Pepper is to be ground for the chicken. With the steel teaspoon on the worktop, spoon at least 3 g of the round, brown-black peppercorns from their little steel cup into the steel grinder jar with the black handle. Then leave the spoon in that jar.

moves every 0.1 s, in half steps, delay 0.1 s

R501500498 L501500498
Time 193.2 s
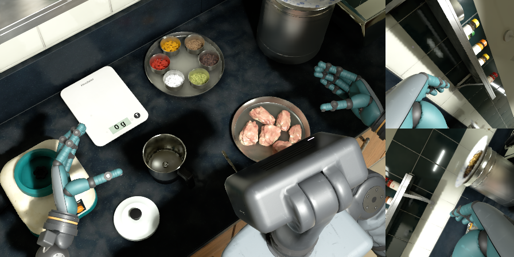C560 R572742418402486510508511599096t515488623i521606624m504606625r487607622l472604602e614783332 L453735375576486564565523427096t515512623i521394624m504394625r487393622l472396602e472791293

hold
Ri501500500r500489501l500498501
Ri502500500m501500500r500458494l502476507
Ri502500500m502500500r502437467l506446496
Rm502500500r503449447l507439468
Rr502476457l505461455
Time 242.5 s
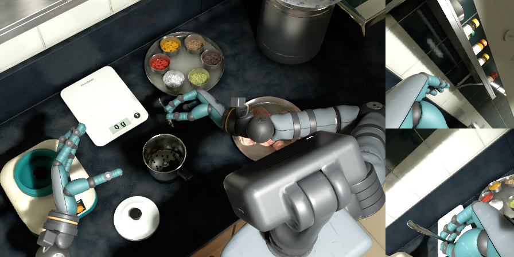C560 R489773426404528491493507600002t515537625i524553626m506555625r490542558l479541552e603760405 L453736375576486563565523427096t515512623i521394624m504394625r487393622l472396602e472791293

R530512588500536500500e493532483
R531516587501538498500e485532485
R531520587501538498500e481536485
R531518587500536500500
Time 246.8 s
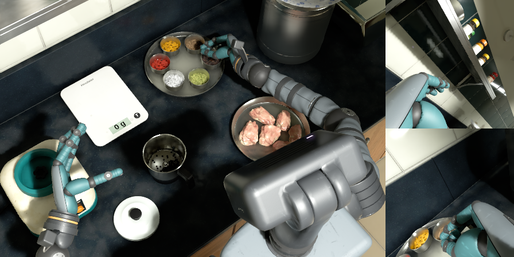C560 R510803490417550525530503595000t516541623i523551625m506552624r490542558l479541552e587766406 L453735375576486563565523427096t515512623i521394624m504394625r487393622l472396602e472791293

Rt499500500i500498500m500501501
Rr500500501l500499501
Rr500500502l500499502
Rt500504499i499496498m500499499r500499502
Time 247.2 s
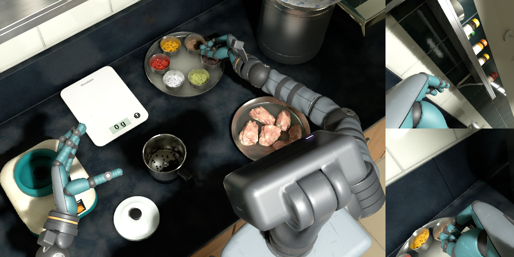C560 R510803490417550525530503595000t515540623i524550626m506553625r490542559l478540553e587766406 L453735375576486563565523427096t515512623i521394624m504394625r487393622l472396602e472791293

Rt501505499m500498499r500500501l501500500
Rr500500499
Rt500501500i500499500m500500501
Rr499500500l500500501
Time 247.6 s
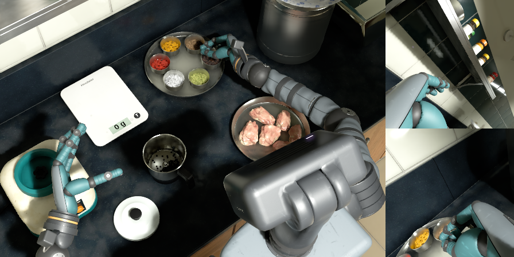C560 R510803490417550525530503595000t515541624i524550625m506552624r490542559l479540553e587766406 L453735375576486563565523427096t515512623i521394624m504394625r487393622l472396602e472791293

Rt500501500r500500501
Rt500502499i499498499m500499499
hold
hold
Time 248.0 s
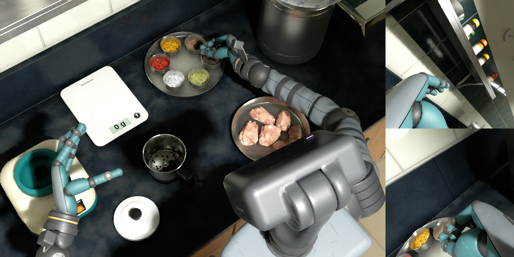C560 R510803490417550525530503595000t515541623i524550625m506552624r490542560l478540554e587766406 L453735375576486563565523427096t515512623i521394624m504394625r487393622l472396602e472791293

hold
hold
hold
hold
